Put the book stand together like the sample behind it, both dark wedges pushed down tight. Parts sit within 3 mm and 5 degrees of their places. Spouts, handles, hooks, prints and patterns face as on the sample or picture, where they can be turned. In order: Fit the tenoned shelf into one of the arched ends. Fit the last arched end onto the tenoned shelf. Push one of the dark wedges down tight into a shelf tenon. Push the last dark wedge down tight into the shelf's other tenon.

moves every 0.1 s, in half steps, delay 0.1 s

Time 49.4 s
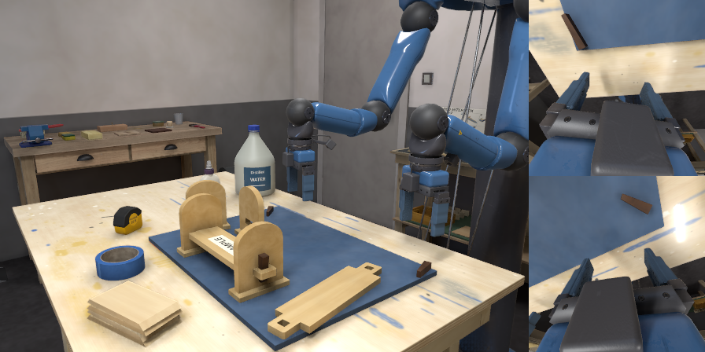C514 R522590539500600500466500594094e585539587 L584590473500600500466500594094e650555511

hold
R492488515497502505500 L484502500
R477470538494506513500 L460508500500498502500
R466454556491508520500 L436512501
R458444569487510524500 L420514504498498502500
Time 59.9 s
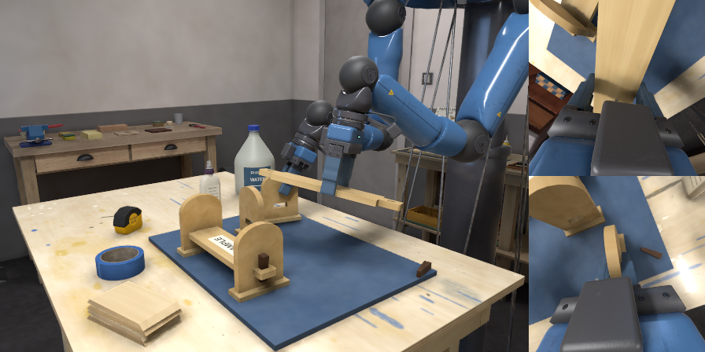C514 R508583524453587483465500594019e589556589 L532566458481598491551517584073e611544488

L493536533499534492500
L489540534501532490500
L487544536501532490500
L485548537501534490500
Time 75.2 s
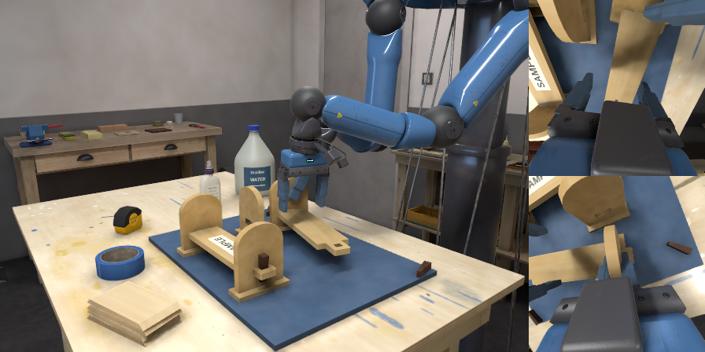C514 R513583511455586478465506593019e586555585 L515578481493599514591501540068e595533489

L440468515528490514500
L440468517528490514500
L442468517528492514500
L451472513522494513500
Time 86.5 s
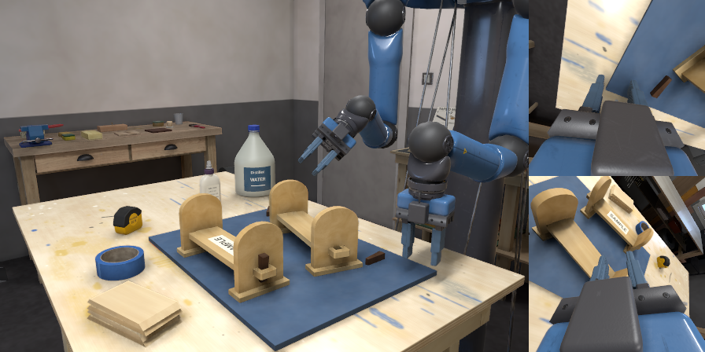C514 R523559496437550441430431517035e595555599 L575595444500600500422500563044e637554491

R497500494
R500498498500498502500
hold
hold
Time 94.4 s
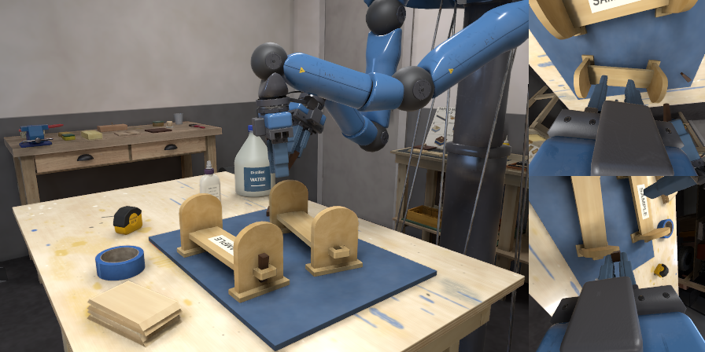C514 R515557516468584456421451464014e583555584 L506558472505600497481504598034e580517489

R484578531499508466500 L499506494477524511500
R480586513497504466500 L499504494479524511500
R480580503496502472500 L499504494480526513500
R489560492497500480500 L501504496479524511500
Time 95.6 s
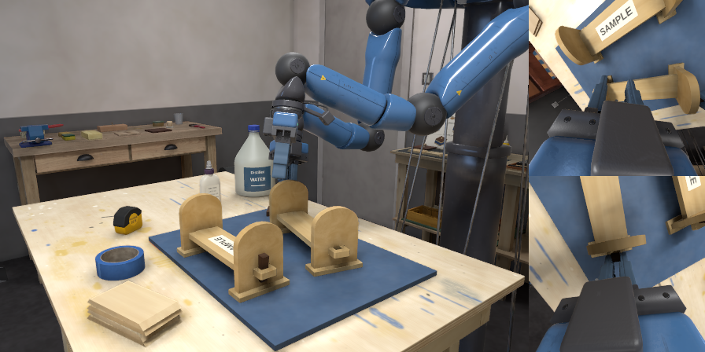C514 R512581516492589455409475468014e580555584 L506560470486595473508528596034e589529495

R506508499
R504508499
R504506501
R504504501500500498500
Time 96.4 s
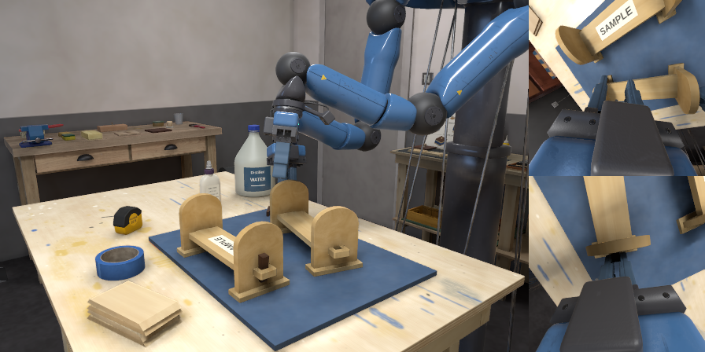C514 R512583516506591459406491466014e573553580 L506559470486595473508528596034e589529495

R493520495508498483500
R497526496505500491500
R499526496
L498502498
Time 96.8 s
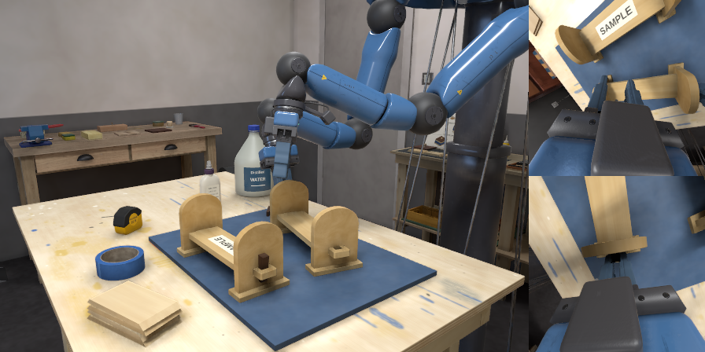C514 R511584515514591460406500465014e568552578 L506559471486595473508528596034e589529495

hold
hold
R501538496
R501552494
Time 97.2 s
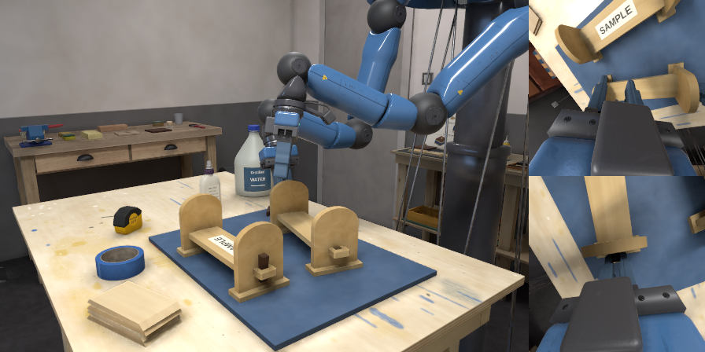C514 R511585515515591460406500465014e569552578 L506559471486595473508528596034e589529495

R501556494
R503556493
R503546493
R501536494
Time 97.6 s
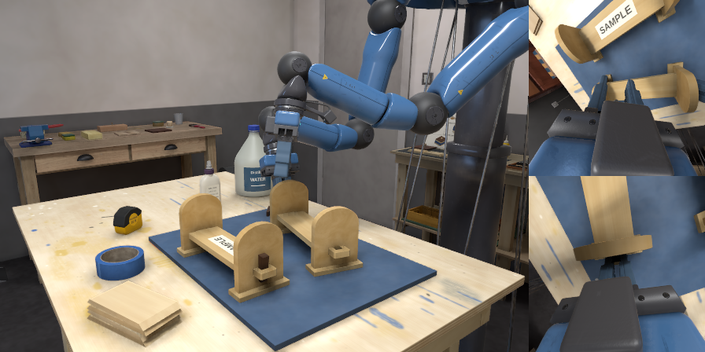C514 R511590515514591460406499465014e570552578 L507559471486595473508528596034e589529495

hold
hold
R502518498
R500506502504500499514
R500502502
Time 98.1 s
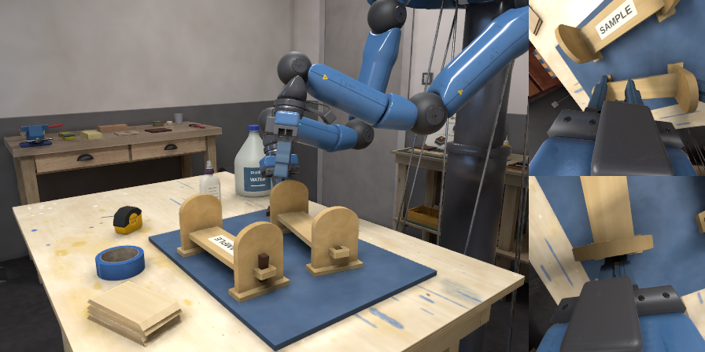C514 R511590515514591460406499465014e570553578 L506559470486595473508528596034e589529495

hold
hold
hold
hold
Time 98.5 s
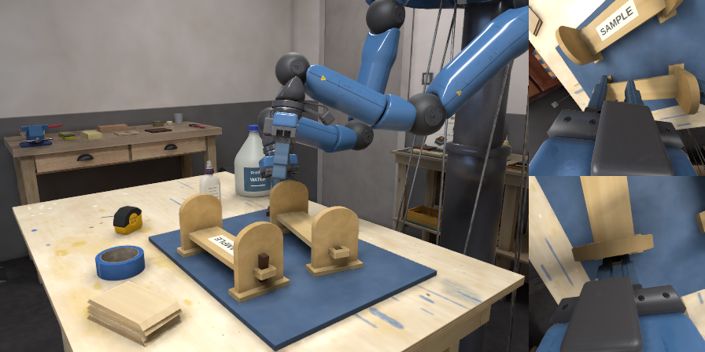C514 R511590515514591461406500465028e570553578 L506559470486595473508528596034e589529495

R498498502 L500502500498500500500
R491484522 L500502498492508503500
R484470541502502502517 L502502498489516506500
R483476547506508501500 L504502499483520509500
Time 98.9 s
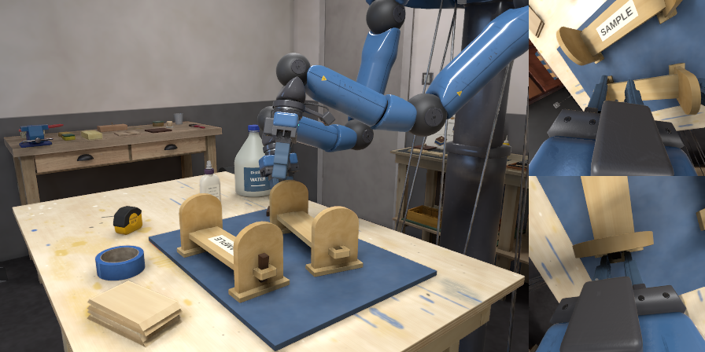C514 R510588518514591462406500466035e569553579 L506560470483594471512532594034e591531496

R482490545512516500500 L504500501479524511500
R483506537518522501500 L504500501479526511500
R482516529521526503500 L504502499479526509500
R483520525521526503500 L502502498479526509500
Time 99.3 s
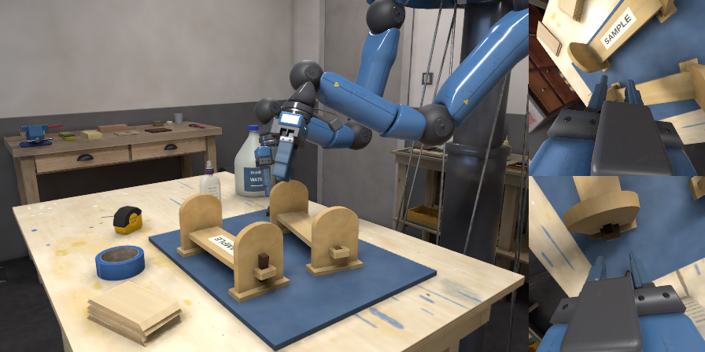C514 R506587527508595470402502479045e569553580 L506560470470587461525546585034e600538499

R485520524520526501500 L502502498479524511500
R486520526520526501500 L502502500479524511500
R486518528520526501500 L502500502479526511500
R488518526521526503500 L502500502477526511500
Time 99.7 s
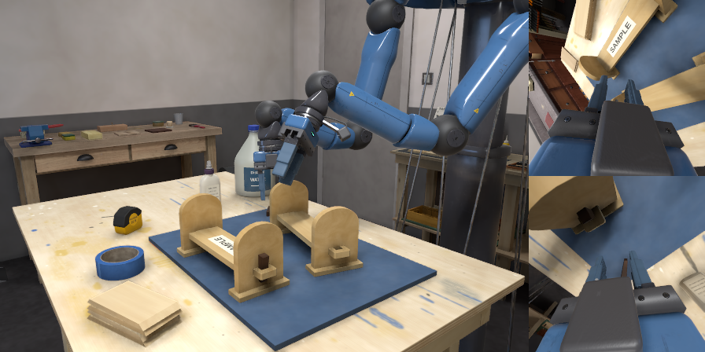C514 R502591533503599484400503499045e569552579 L507560470455577455536561570034e609544500

R487518524521526503500 L502500502479524511500
R489514522518522501500 L502500502483520509500
R492510515512516500500 L502502502487516506500
R497506508506508501500 L500500500492510503500
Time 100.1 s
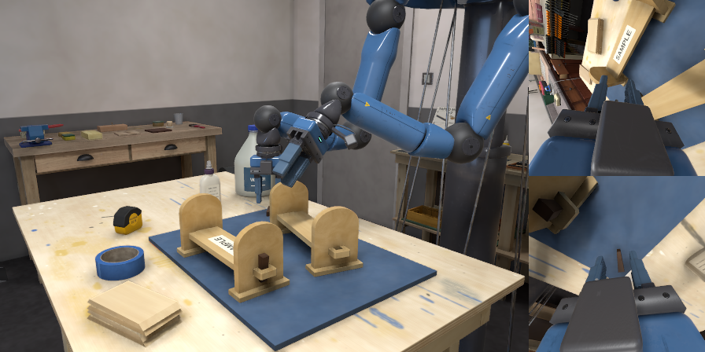C514 R500595538500600498402500518045e568552578 L507560470442567454542573553034e617548501

R498502502 L500500500
R500500500
hold
R502502500500500498481
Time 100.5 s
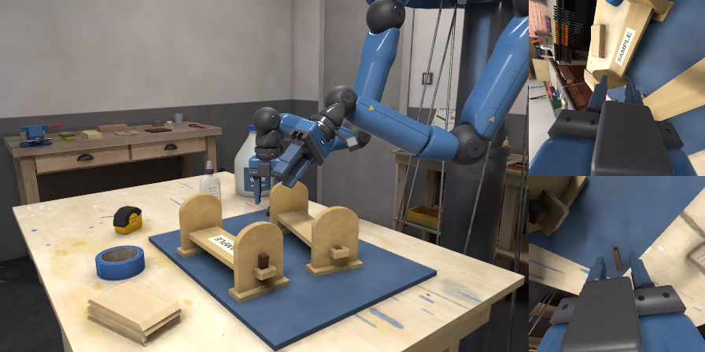C514 R499595539499600500402499520045e568552578 L507560470440566454543575550034e618549501

R502518502
R502532502
R502538502500498500500
R502534500
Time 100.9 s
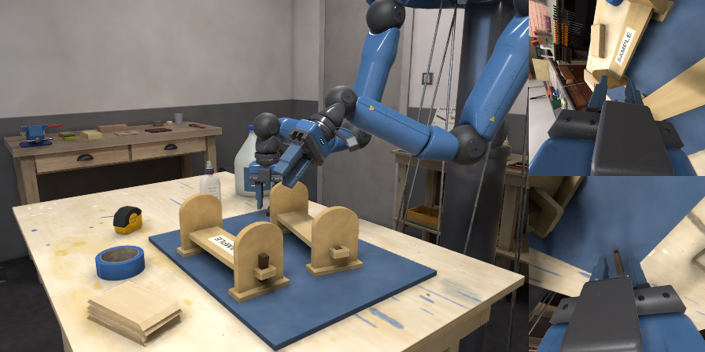C514 R500601539501600500402500519026e568552578 L507560470440566454543575551034e618549501

R500518500
hold
R500500500
R500500500500500500475
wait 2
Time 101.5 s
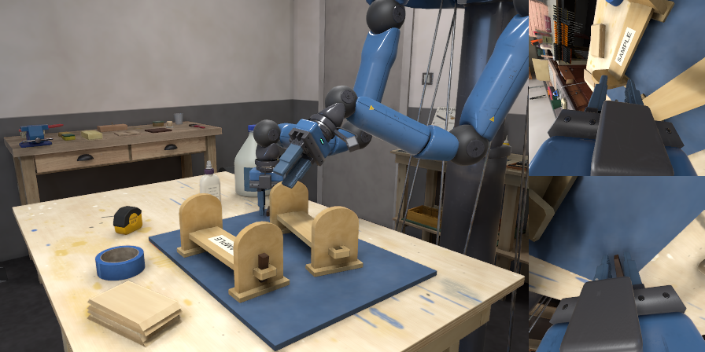C514 R500604539500600500402500519026e569552578 L507560470440566454543575551034e618549501

hold
hold
hold
hold
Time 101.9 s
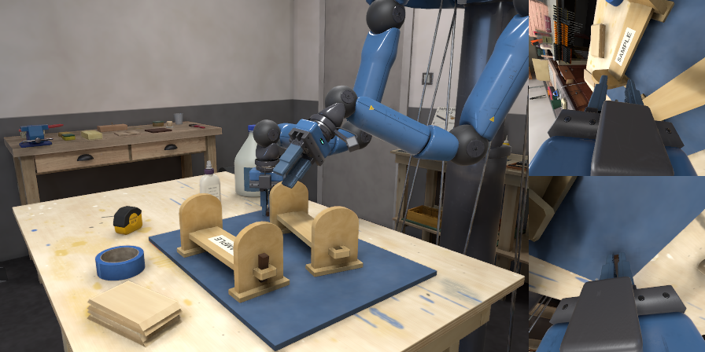C514 R500604539500600500402500519010e569552578 L507560470440566454543575551034e618549501

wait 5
R497472490500504500500 L500500502494506503500
R493442477498510498500 L502500502487514508500
R485434452495520495500 L502500502483520509500
R478436431493528491500 L504500501481524509500
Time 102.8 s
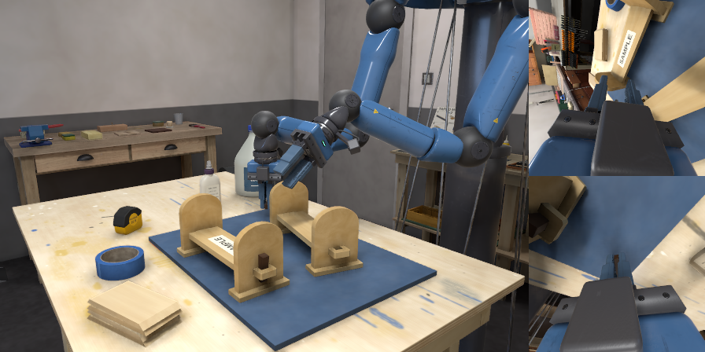C514 R498594534502600498404502527010e564550575 L507560471433559455544580540034e622550501

R476438421490532489500 L503500504481526511500
R478440416490532489500 L503500504481524511500
R479444414492532487500 L503498504479524511500
R485448413491530483500 L503498506479524511500
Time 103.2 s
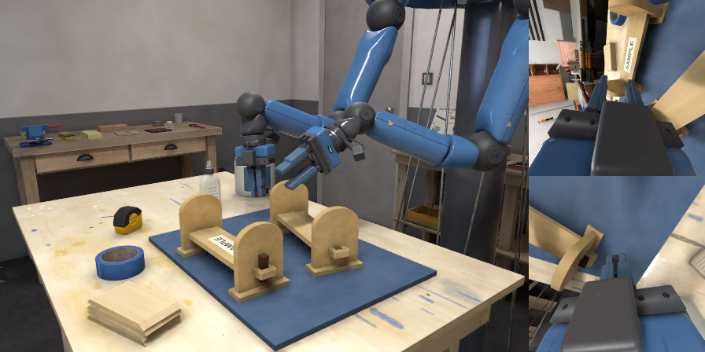C514 R492581515509599490414513550010e551542564 L508560471421547461543588519034e632553501

R491454410491528481500 L505500505479524511500
R496458406495528479500 L505500505479526509500
R504464402499528480500 L503500506481526509500
R508470402501528482500 L503500506481524511500
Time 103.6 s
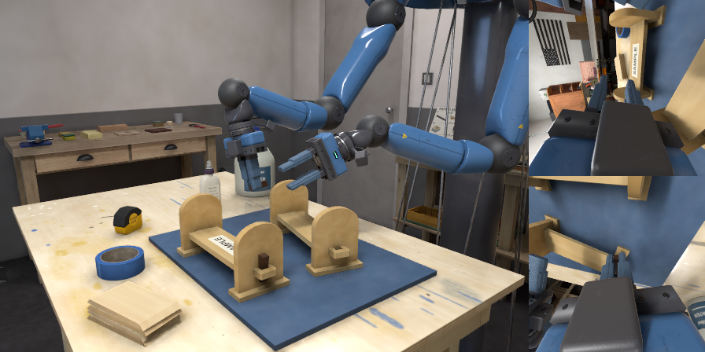C514 R492572494522596484430527566010e541530552 L509560473411535471538592497034e639555501

R514474401506528483500 L505502503483520509500
R518476404508528483500 L505500503489514506500
R517480421508524487500 L502498502494508503500
R512486442506518489500 L500498502
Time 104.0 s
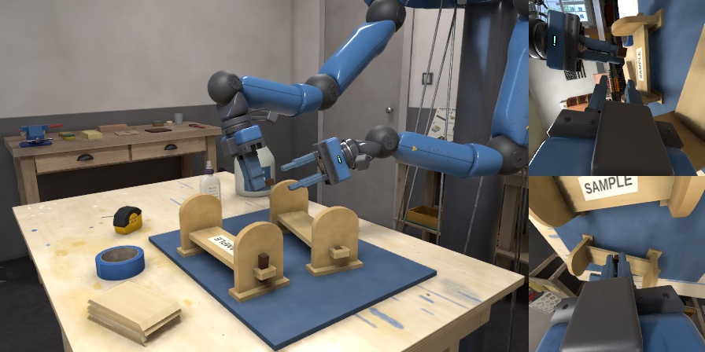C514 R495567473531594484449530580010e535514538 L509560473407529478532593484034e642555501

R506492469503510493500
L500500502
R500500502
hold
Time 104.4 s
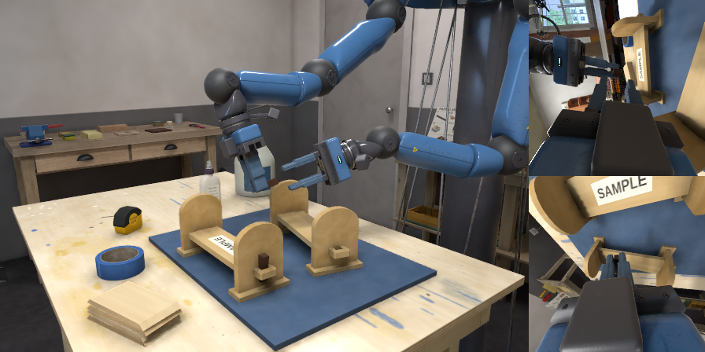C514 R496566469533593484453531583010e534509535 L509560473407529479532593484034e642555501

hold
hold
L485504496500500500493
L469508494
L465508493
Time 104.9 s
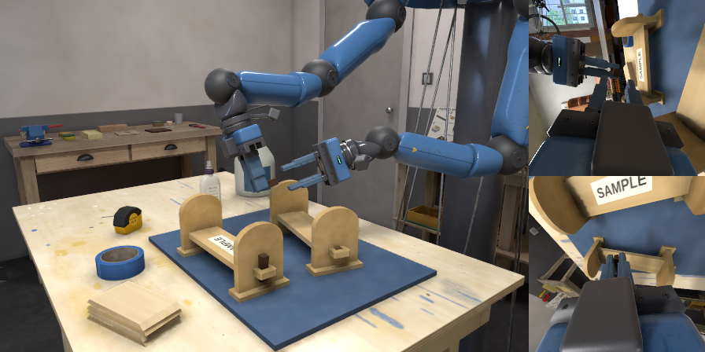C514 R496566469533593484453531583010e534509535 L507561473407529479532593484032e639555500

L469506494
L483504496
hold
R502498500
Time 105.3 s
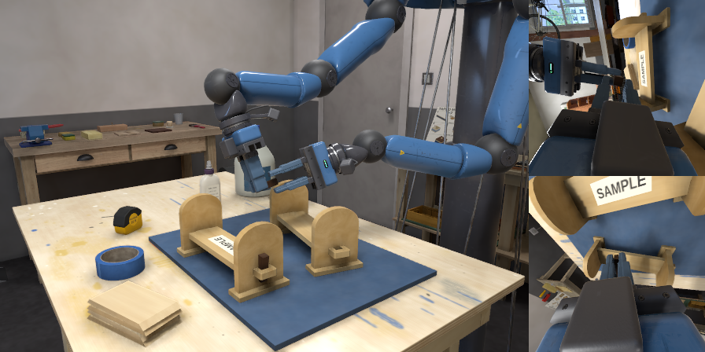C514 R495566470533593484453531583010e534509535 L502562472407529479532593484027e635554499

L502498502500502500473
hold
L500500500
hold
